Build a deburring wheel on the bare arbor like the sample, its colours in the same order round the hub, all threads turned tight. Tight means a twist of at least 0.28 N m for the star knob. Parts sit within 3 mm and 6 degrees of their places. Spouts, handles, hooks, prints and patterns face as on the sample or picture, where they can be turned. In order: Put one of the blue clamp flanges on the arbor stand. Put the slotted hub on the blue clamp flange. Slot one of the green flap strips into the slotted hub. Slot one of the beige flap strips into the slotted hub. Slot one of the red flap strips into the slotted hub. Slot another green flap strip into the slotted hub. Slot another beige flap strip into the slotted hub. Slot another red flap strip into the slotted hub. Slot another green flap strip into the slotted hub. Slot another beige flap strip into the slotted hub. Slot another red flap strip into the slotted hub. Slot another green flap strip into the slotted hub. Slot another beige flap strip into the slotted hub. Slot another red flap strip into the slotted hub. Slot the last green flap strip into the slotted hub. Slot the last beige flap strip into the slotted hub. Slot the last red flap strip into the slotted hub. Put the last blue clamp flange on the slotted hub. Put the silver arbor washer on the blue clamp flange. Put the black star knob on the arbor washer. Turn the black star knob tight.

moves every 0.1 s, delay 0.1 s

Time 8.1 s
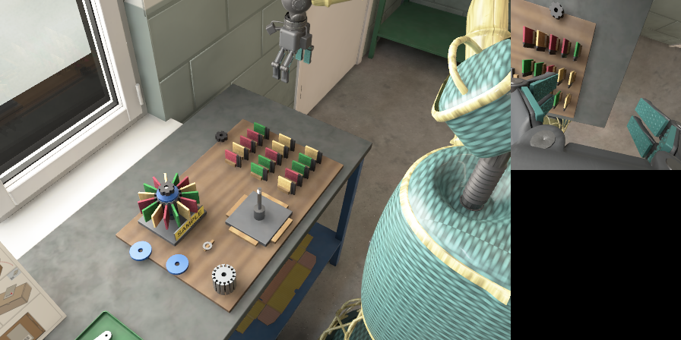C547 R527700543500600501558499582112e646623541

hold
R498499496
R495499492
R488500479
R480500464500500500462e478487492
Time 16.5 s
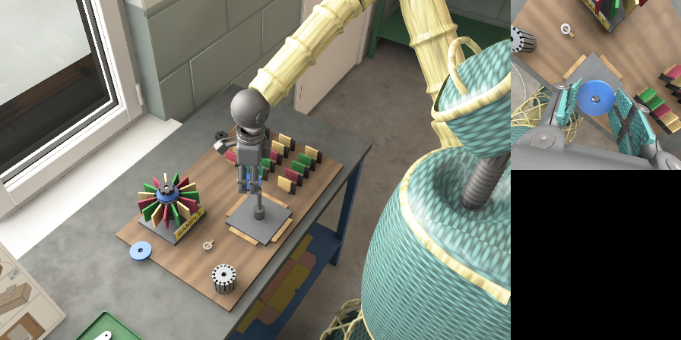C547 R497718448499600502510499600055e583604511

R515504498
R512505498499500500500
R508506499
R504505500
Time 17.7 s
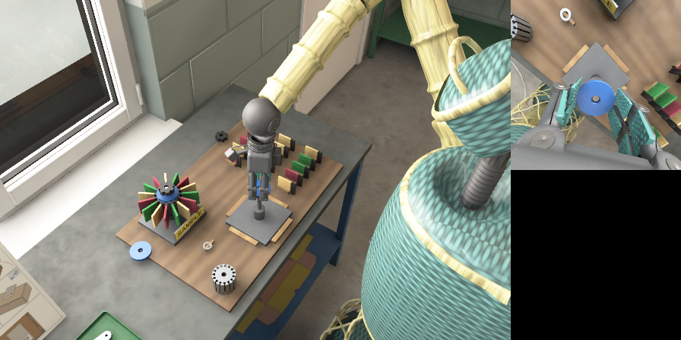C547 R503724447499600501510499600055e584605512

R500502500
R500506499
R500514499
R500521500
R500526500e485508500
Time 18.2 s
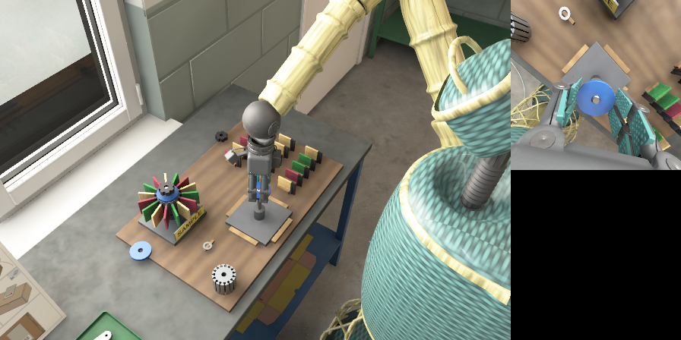C547 R503727447498600501510499600055e582605512

R500527499e484509500
R500525500e484508498
R501523500e486506497
R500517499e489505497
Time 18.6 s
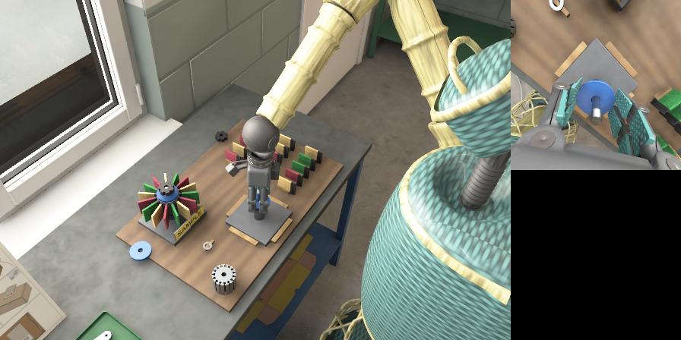C547 R503738447499600501510500600055e576608511

R500510499
R500504500
R500502500500500500513
hold
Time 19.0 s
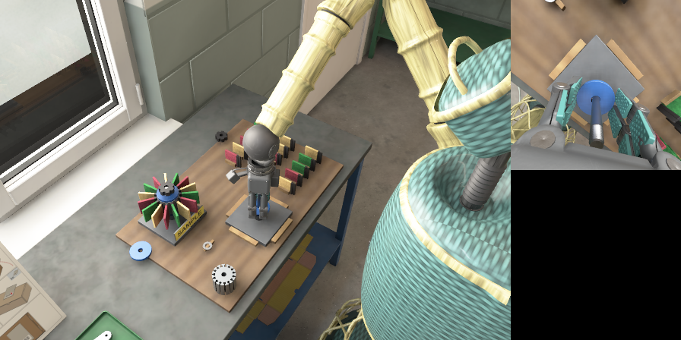C547 R503743447498600501510499600055e572610510

hold
hold
hold
hold
R500493499
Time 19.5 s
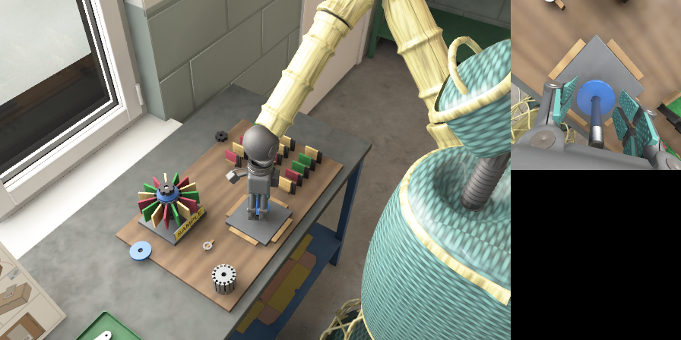C547 R503744447499600501510499600068e572610510

R500485500
R500471500e518493504
R500460500e524491506
R500456498e525489504
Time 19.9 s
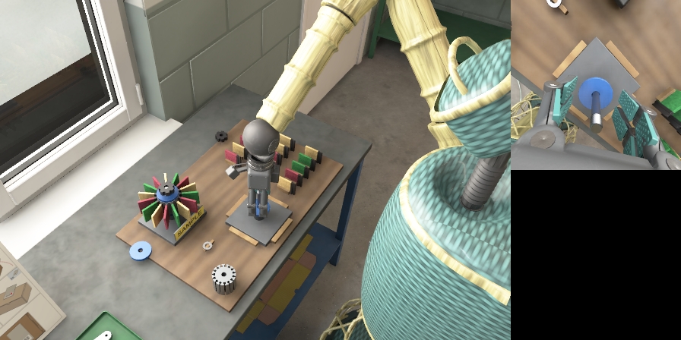C547 R503737447498600501510499600068e576608511

R499459495e519489499
R493473483e501492490
R487487470500500500507e483493480
R482498457e469495470
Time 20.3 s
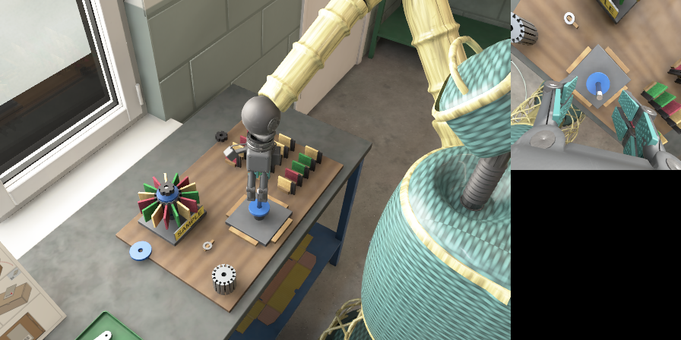C547 R502721444498600501510500600068e583603510

R480501450e463496464
R479509447e459500461
R478517446500500500500e456504458
R478528446e452509455
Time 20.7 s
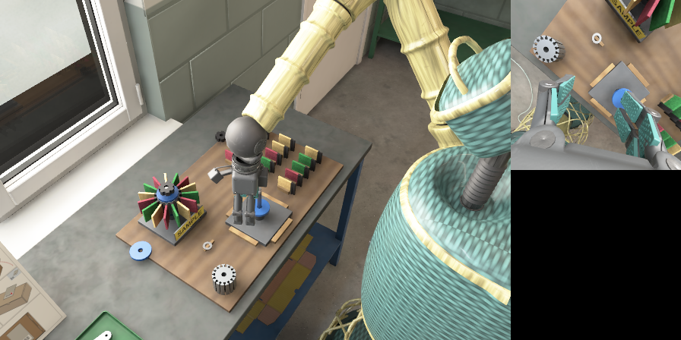C547 R494721424499600501510499600075e569601495

R479535447e451513454
R481536452e456516457
R484532460
R490522475
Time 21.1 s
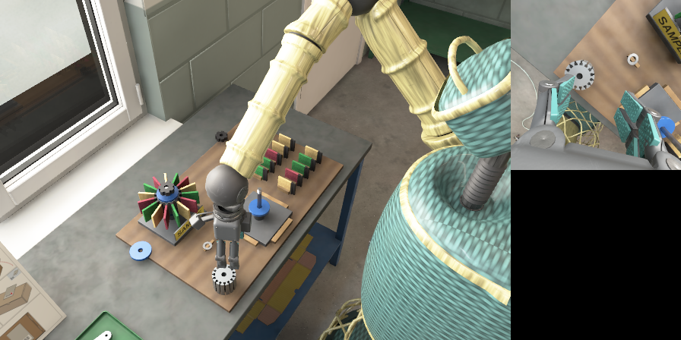C547 R485735402499600502510498600075e549607476

R495512487
hold
hold
R500500500500500500500
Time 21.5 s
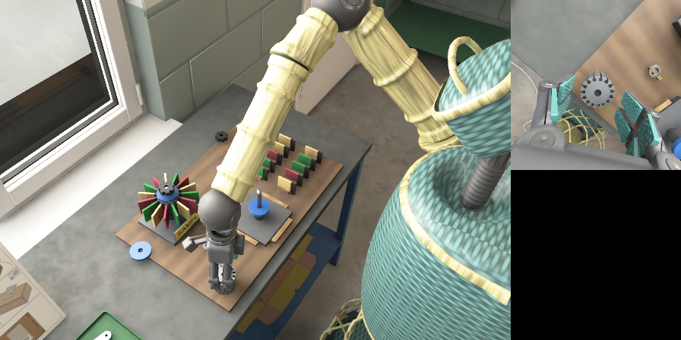C547 R482741395499600501510499600075e543609469

hold
hold
R499502501
R498504503
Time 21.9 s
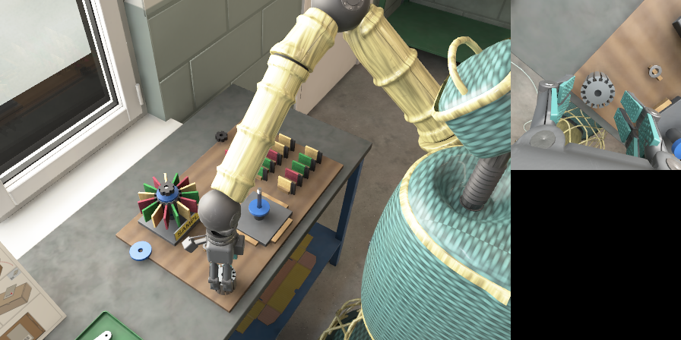C547 R482741394499600501510499600075e542609468

R498509502
R499514501
R500517500
R500516500e492508499
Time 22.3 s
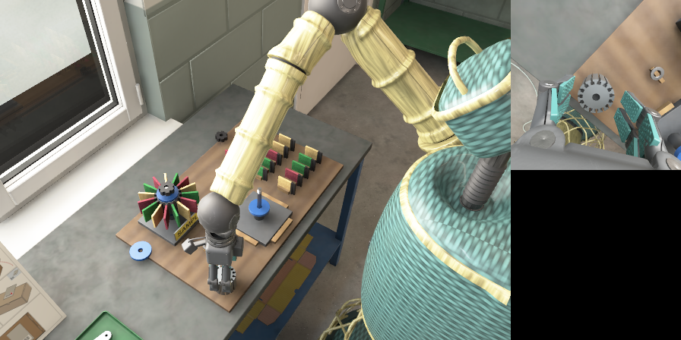C547 R482745395499600501510499600075e541611468

R500511500e493507500
R500507500e496504500
Re499501499
hold
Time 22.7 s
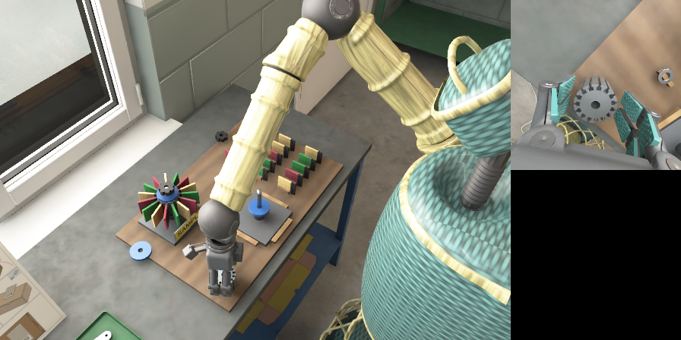C547 R481750395499600501510499600075e538614467

R500499501500500500474
hold
hold
hold
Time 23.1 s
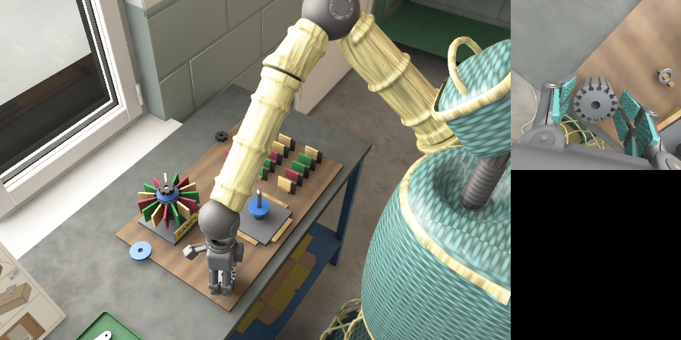C547 R482750395499600501510499600061e538614467

hold
hold
R500494500
R501486502
R503470509
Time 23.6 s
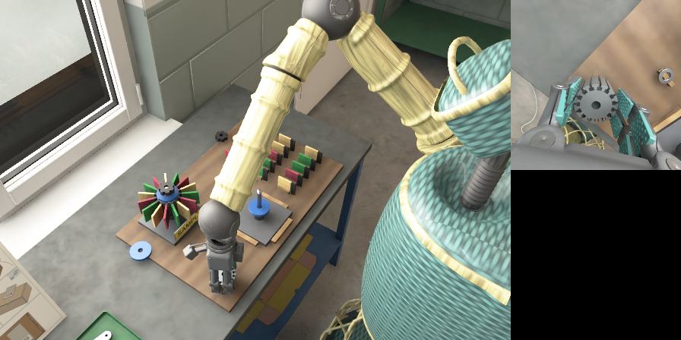C547 R482749395499600501510499600057e538613467

R506457519
R509450535500501500500e538481539
R513449548500503499500e545483548
R514450555500503499500e550485549
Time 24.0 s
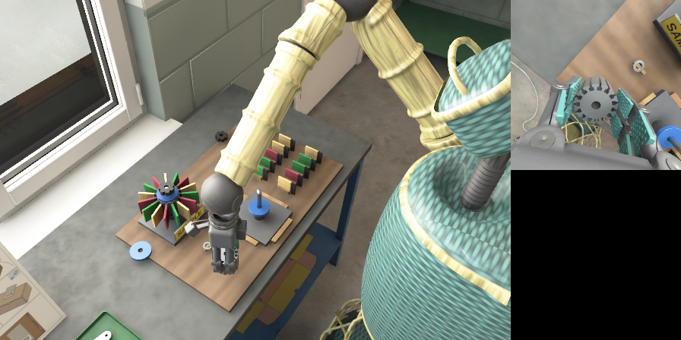C547 R484733404499600502510499599057e550606477

R515452556500502500500e552488546
R516462556500502500500e549493542
R515474556500503499500e544498538
R514487553e537502533
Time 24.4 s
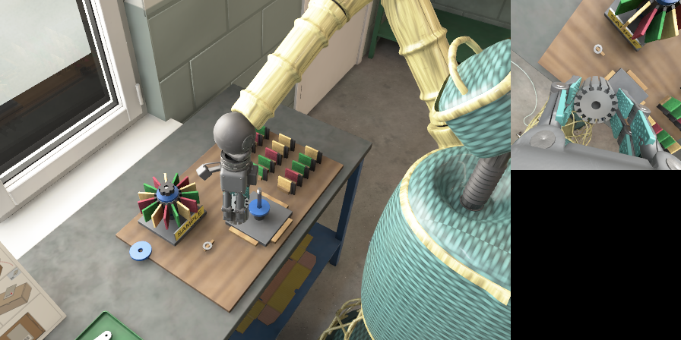C547 R490714427498600501514500599057e571601497

R512496547501502500500e530504528
R509500532
R505500517
R502501506
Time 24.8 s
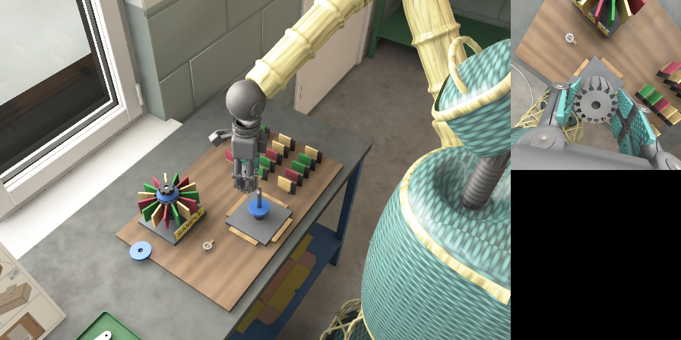C547 R495711446499600501517500599057e585602510

R500503502
hold
hold
hold
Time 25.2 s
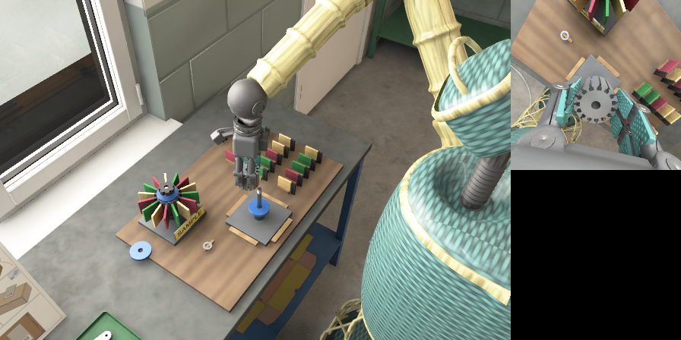C547 R495712448499600501517499599056e585603510

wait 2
R504500499
R508501498
R514502497
R517503496500501500500e508498502
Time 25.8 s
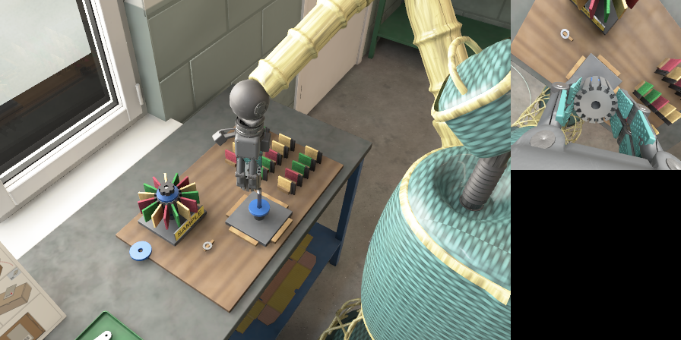C547 R497713448499600501517499599056e586602510

R514505497
R509505498
R504504499
R501503500
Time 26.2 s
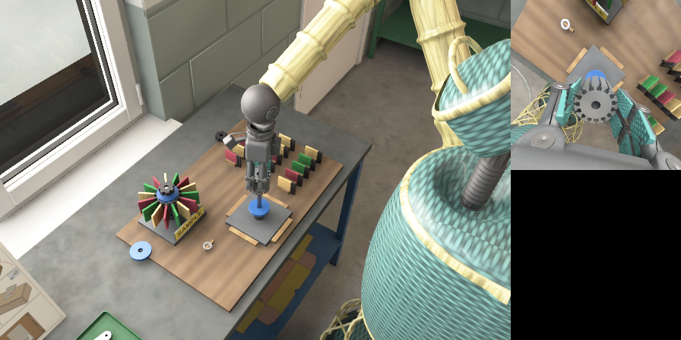C547 R503715447499600501518499598056e589601511

R500503500
R500504500
R500503499
R500503499
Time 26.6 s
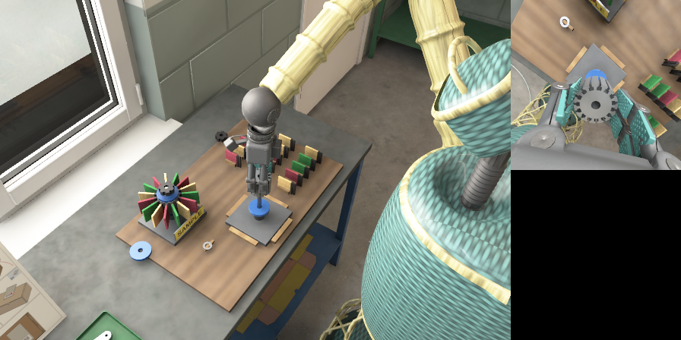C547 R503717447499600501518499598056e588602511

hold
hold
hold
hold
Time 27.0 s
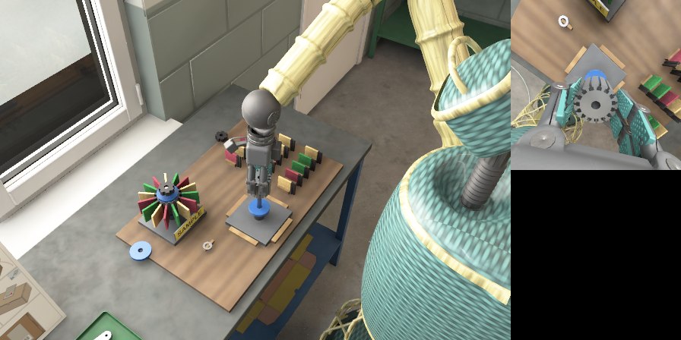C547 R503718447499600502518499598056e587602510

R500503499
R500509499
R500518499e490506501
R500525499e486508501
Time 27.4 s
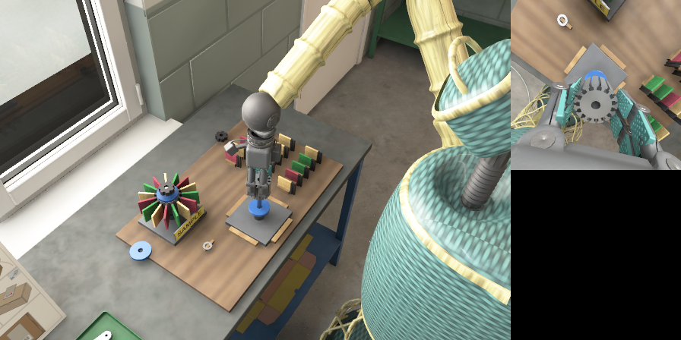C547 R503721447499600502518499598056e586602510

R500529499e483508499
R501528499e484507498
R501521499e487506497
R501513499e491504498
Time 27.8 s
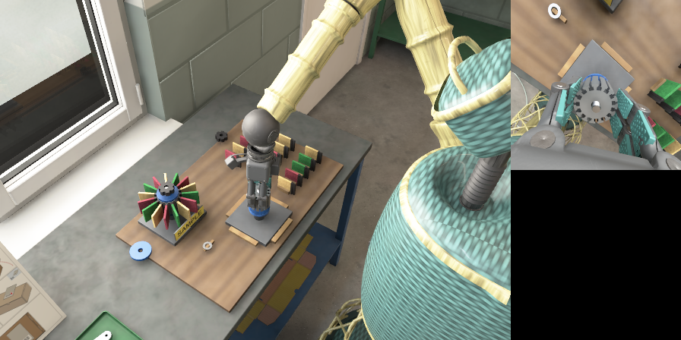C547 R503733447499600501518499598056e579605510

R501506499e495502499
R500503499500500500512e498501499
Re499501499
hold
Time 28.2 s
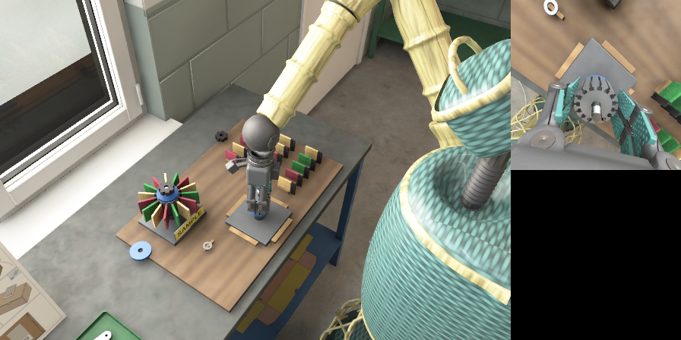C547 R503736447499600501518499598068e577606510

hold
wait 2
R500495500
R500488500
R500475501
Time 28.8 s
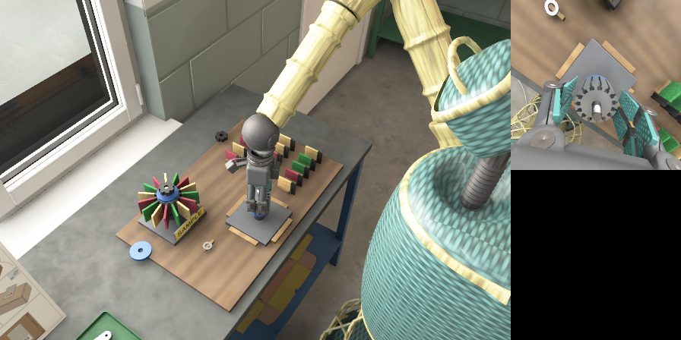C547 R503734447499600501518499598068e577606510

R500465503500501500460e521493505
R498467514500504500460e524496510
R496476528500507500460e523500513
R493488542500511499469e521505517
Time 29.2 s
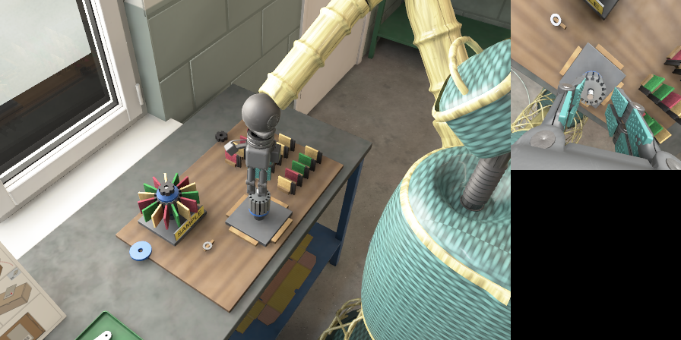C547 R502721451499600501522499598032e586603512

R492497552499514499500
R491507557499515499500
R491515557500515500500e509512518
R492527553501515500500e501515517
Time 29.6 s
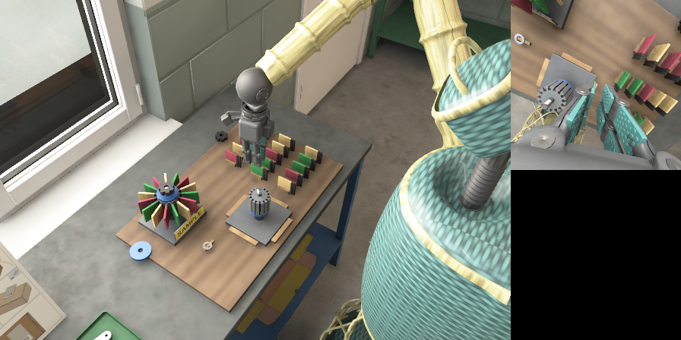C547 R499721473500600500541500591015e594607520

R493537548501513500500
R495541534500509500500
R497538519500505500500e485514507
R499527507501502500500e488509503
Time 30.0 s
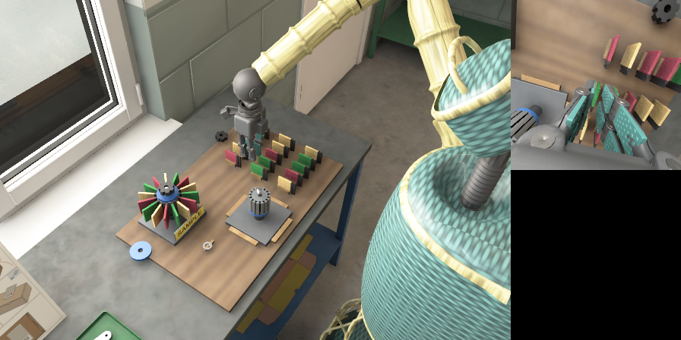C547 R496736491500600499555501583015e593614527

R500515501e492504500
Re496501499
R500501499
hold
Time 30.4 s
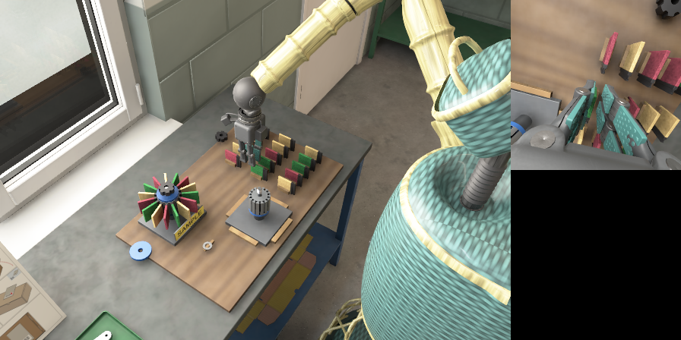C547 R496742492500600500556500583015e589617528

hold
R500503500
R499508500501501501500
R499515500
R500520500
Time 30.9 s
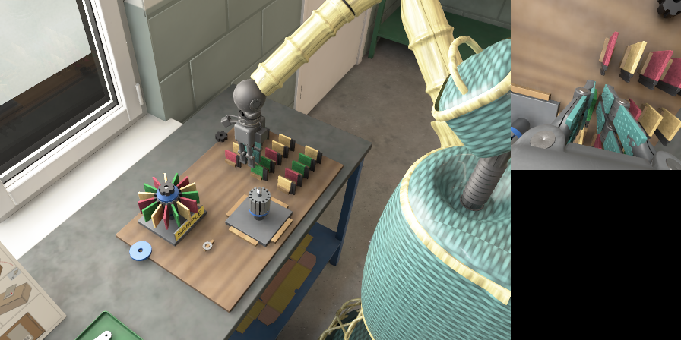C547 R496744492499600501556500583015e588617527

R500518500e491507502
R500511500e494506502
Re498503501
R500501499
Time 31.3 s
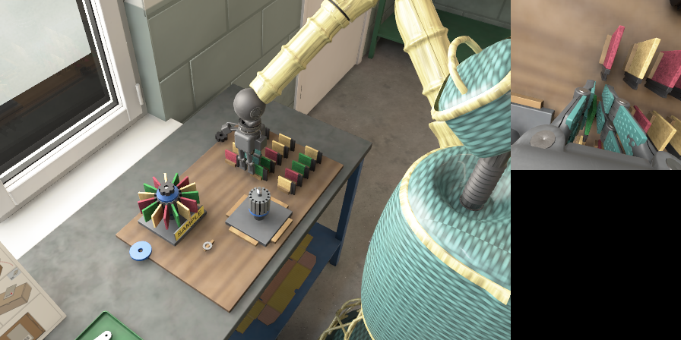C547 R496751492499600501557500582014e584619527

R500500500500500500485
R500500500
hold
hold
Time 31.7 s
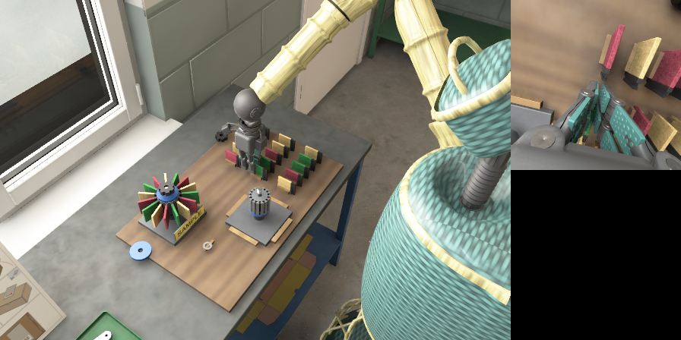C547 R496751492499600501557500582006e584619528

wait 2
R500494500
R500485499
R499471495500499500500e512489496
R497459489e514486493
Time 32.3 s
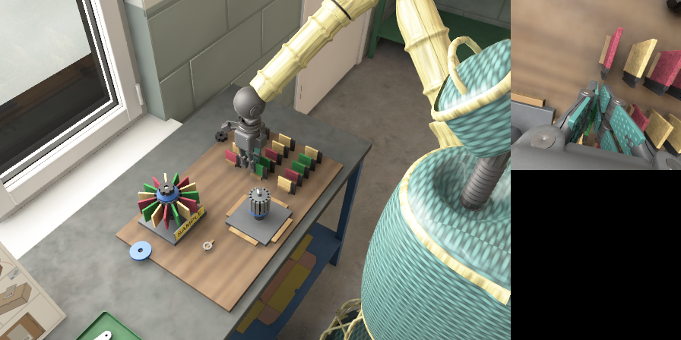C547 R496748492499600501556500583006e586618527

R492452475500498500500e508482487
R488452461500496500500e499481480
R485457451500495499500e490481475
R484465447500495499500e484484473
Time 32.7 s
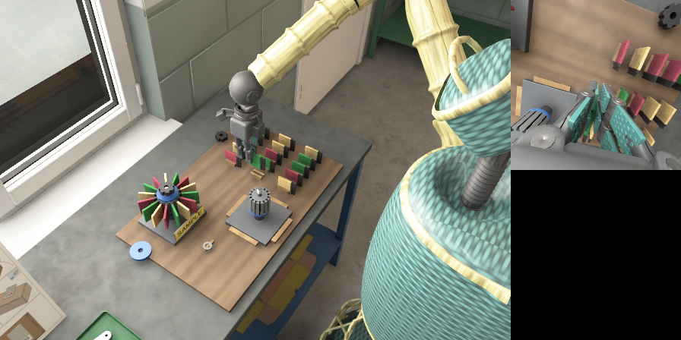C547 R493729482499600501554500584006e589610522

R485479449500496500500e479489475
R486492455500496500500e477494478
R490499469e482498486
R495501483499499500500e491499493
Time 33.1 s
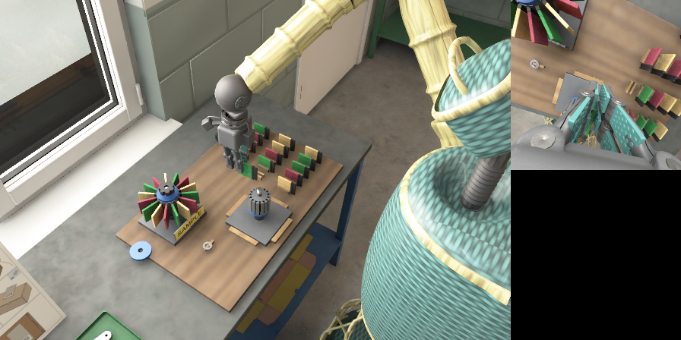C547 R487719461500600502548498588006e581605510

R499502494e496501499
R500504499
hold
hold
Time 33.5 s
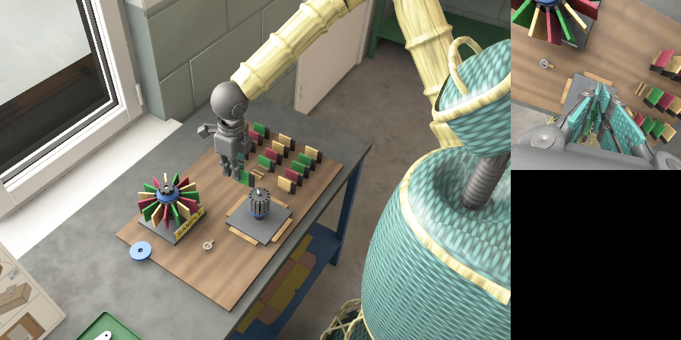C547 R486720456500600501547499588006e578605508

hold
hold
R499502500500499501500
R498504501
R497505502
